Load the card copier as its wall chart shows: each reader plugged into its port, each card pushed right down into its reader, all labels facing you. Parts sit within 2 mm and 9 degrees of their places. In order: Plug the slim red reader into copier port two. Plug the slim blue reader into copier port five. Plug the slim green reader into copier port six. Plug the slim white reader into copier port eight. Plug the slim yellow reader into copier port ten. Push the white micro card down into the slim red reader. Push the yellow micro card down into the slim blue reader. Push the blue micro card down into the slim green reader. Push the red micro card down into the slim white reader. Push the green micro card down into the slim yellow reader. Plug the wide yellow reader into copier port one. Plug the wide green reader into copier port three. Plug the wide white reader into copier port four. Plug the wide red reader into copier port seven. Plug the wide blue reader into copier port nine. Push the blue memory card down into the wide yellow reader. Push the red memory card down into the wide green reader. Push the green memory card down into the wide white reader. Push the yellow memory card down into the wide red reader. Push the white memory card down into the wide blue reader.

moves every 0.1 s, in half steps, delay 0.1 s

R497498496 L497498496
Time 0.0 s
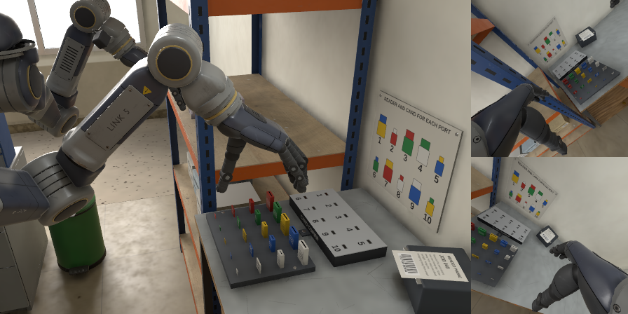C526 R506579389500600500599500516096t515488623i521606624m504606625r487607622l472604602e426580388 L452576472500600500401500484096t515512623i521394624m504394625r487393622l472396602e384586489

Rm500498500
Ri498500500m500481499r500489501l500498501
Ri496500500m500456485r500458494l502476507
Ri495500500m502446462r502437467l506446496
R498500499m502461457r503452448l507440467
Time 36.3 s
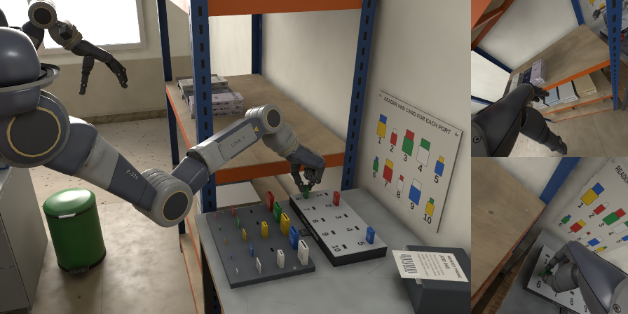C526 R542634476504600501598496521000t515536624i516554625m506545563r490543556l478542551e462602415 L405581529500600499414499448096t515512623i521394624m504394625r487393622l472396602e332588516

hold
R498492498
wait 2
R498496498t502519493i503482492
R498498498t501507498i501494498
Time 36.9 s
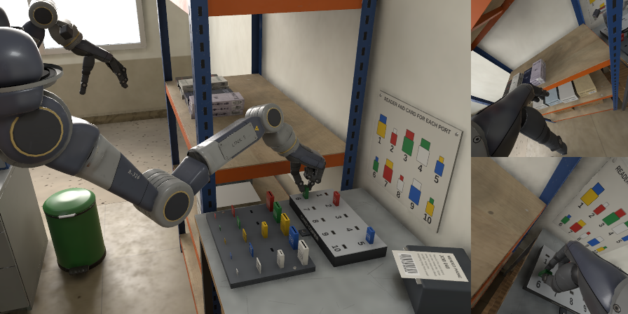C526 R542633476503600501598497521000t515536624i516554625m506545563r490543556l478542551e462602415 L405581529500600499414499448096t515512623i521394624m504394625r487393622l472396602e332588516

Rt500499500i498501500
Rt499498500i495502500
R498498498t500497500i499503500
R499496496t500496499i499504499
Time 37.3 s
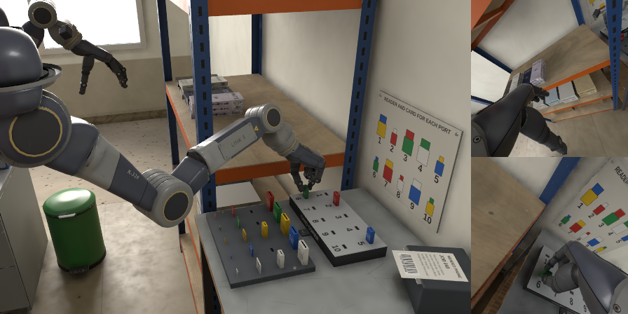C526 R542633477504600501598496521002t515534625i517556626m506545563r490543556l478542551e462602415 L405581529500600500414499448096t515512623i521394624m504394625r487393622l472396602e332588516

R499492496t500495500i498507500m500499505r500498504l500498504
R499488496t500497500i498506500m500499504r500499504l500499503
R499478496m500499507r500498506l501498505
R496470491m500500504r500500504l501499503
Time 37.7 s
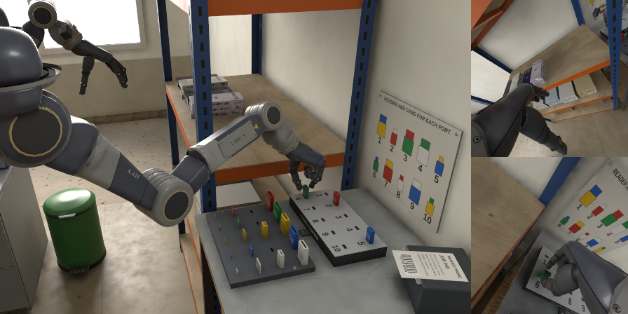C526 R542632476504600501598496521009t515529624i516563626m506544567r490542559l478540553e462601415 L405581529500600499414499448096t515512623i521394624m504394625r487393622l472396602e332588516

R487472466m500501504r500501503
R479482438500498502500m500500502r500500502l500500502
R473492418m500500502r500500502
R469496409500498502500m500500502l500500502
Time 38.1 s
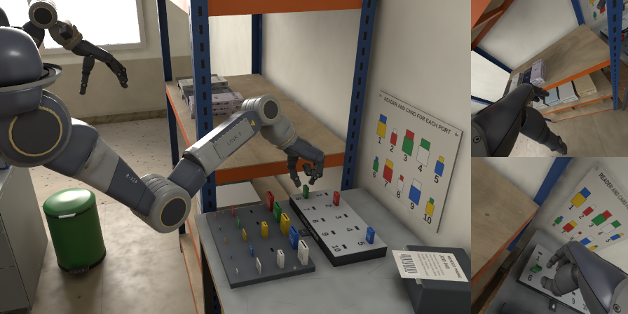C526 R539626467503600501598497521010t515529624i515564625m507544572r490541564l478539557e458607409 L405581529500600499414499448096t515512623i521394624m504394625r487393622l472396602e332588516

R467500407500498502500m500500502r500499501
R467502409500498502500r500499501l501500501
R467502409500498502500l501500501
R467502409499498504500r500500501
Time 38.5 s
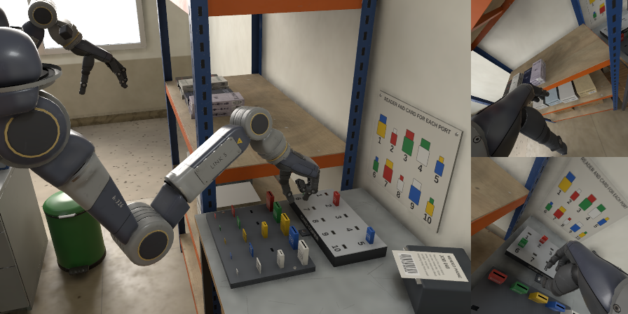C526 R532626450503600501597497523010t515529624i515564625m507544574r490541565l478539559e452614401 L405581529500600499414499448096t515512623i521394624m504394625r487393622l472396602e332588516

R467504407499498504500
R467506407
R467512409498498502500
R470518415
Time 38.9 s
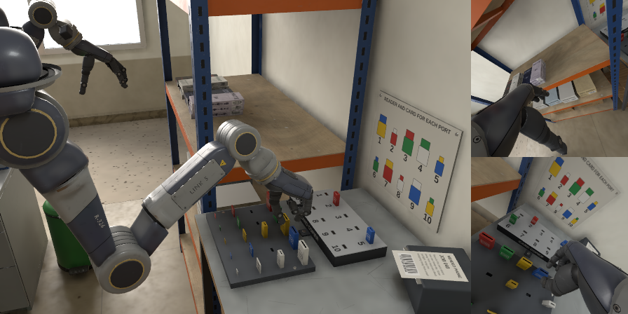C526 R525627430501600501597498524010t515529624i515564625m507544574r490541566l479539559e443620390 L405581529500600499414499448096t515512623i521394624m504394625r487393622l472396602e332588516

R479530438500498502500
R489538467
R495536485
R497526493
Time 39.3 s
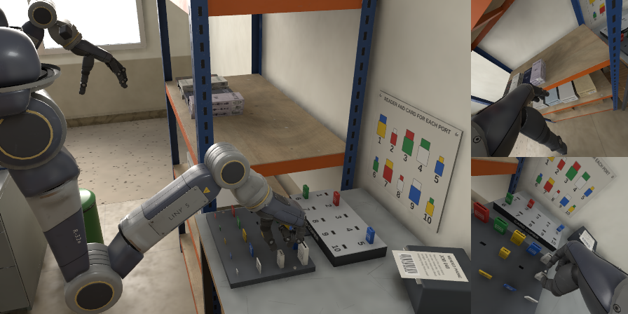C526 R520633417501600500597499526010t515529624i515564625m507544574r490541566l479539559e434622383 L405581529500600499414499448096t515512623i521394624m504394625r487393622l472396602e332588516

R498514498
R500508500
hold
hold
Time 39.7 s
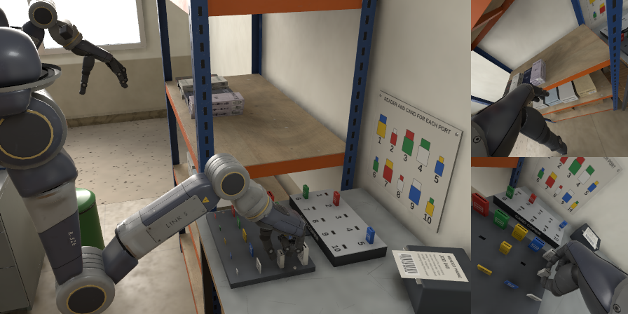C526 R520637416500600500597500525010t515529624i515564625m507544574r490541566l479539559e432623382 L405581529500600499414499448096t515512623i521394624m504394625r487393622l472396602e332588516

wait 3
Rt500505500i500495500
hold
Rt500505500i501494500
Rt500504500i501494500
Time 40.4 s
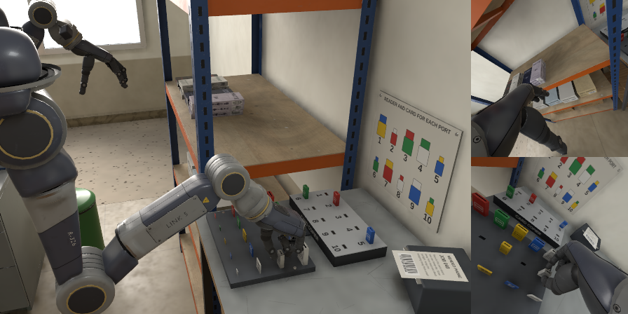C526 R520637416500600500597500525005t515533624i515561626m507544574r490541566l479539559e432623382 L405581529500600499414499448096t515512623i521394624m504394625r487393622l472396602e332588516

Rt500504500i501495500
Rt500502500i500495500
Rt500504498i500495498
Rt501508497i502491496m500500498r500500497l500500498
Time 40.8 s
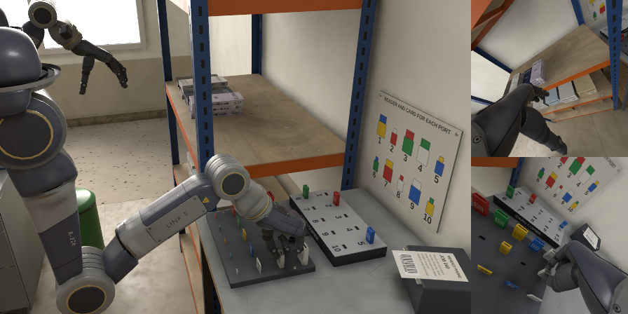C526 R520637416500600500597500525000t515535625i516556627m507544574r490541566l479539559e432623382 L405581529500600499414499448096t515512623i521394624m504394625r487393622l472396602e332588516

Rt501512496i502489495m500500497
Ri502490496m500500497r500500497l501500497
R498496498m500500497r500500497
R498490498m500500497l501501498
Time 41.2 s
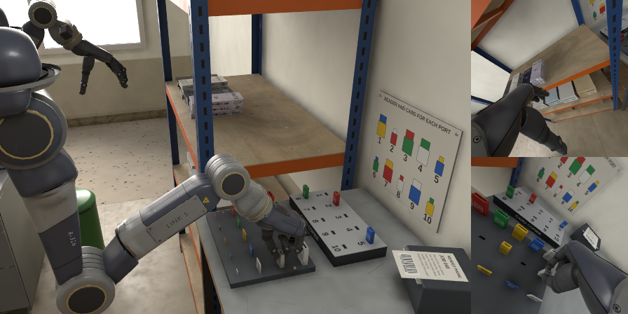C526 R520637416500600500597500525000t515536624i516555625m507544571r490541563l479539557e432623382 L405581529500600499414499448096t515512623i521394624m504394625r487393622l472396602e332588516

R498482498m500500497r500500497l500500498
R498472498
R500458500m500500497r500501497l500500498
R505442503500502500500
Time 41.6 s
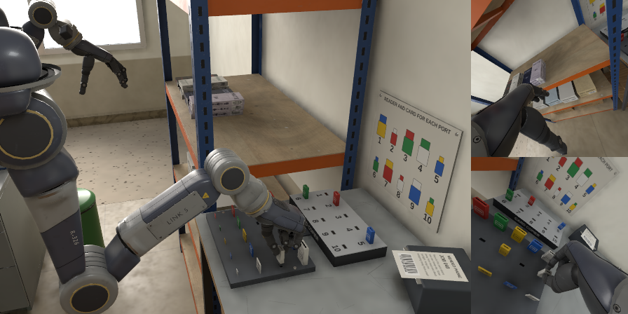C526 R520632416500600500597500525000t515536624i517555625m507544567r490540560l479539554e435622383 L405581529500600499414499448096t515512623i521394624m504394625r487393622l472396602e332588516

R517436516t502511496m500500497r500501497l500501498
R531442537500502500500
R543462555500502500500
R552486563500502498500i501489496m500501498r500501499l500501499
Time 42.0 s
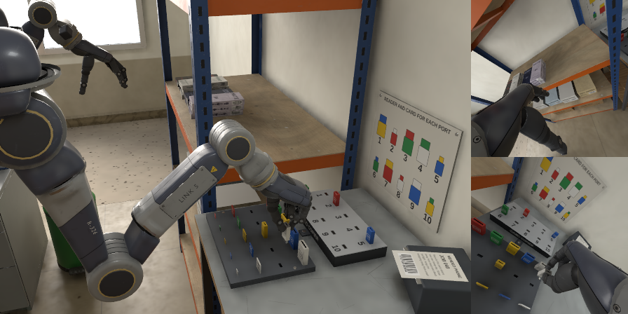C526 R524621421501600500597499524000t515537624i517555625m507544564r490542557l478540552e444619390 L405581529500600500414499448096t515512623i521394624m504394625r487393622l472396602e332588516

R555506565500504498500
R555516565500504498500e530476539
R555522567
R555526565501502496500
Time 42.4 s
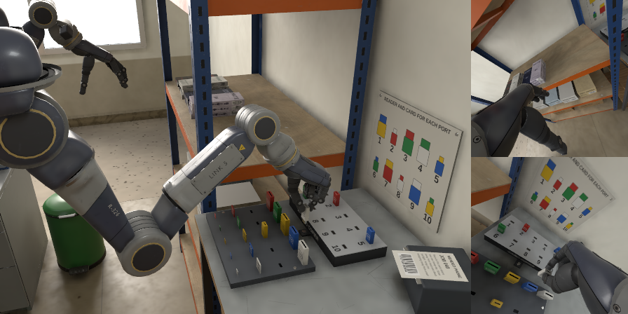C526 R536621435501600500598499522000t515537624i516555625m507545563r490542556l478541551e454614398 L405581529500600500414499448096t515512623i521394624m504394625r487393622l472396602e332588516

R549526558501504496500
R537524545
R524522530
R512520513
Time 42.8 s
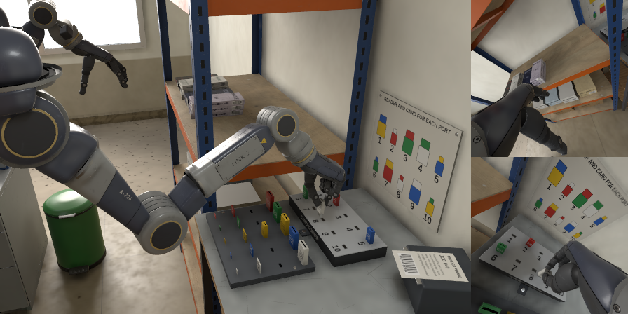C526 R547626449502600499598498520000t515537624i516555625m507545562r490542556l478541551e460608405 L405581529500600499414499448096t515512623i521394624m504394625r487393622l472396602e332588516

R503516503
R500510498
R498504498
R498502498
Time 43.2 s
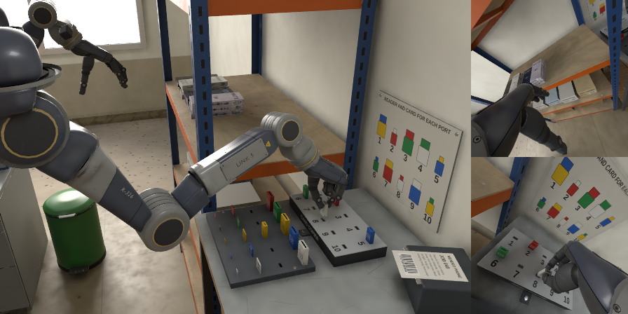C526 R549630451502600500598498520000t515537624i516555625m507545562r490542556l478541551e461608405 L405581529500600499414499448096t515512623i521394624m504394625r487393622l472396602e332588516

hold
hold
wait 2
R498500498502502498500
R498502498505502497500
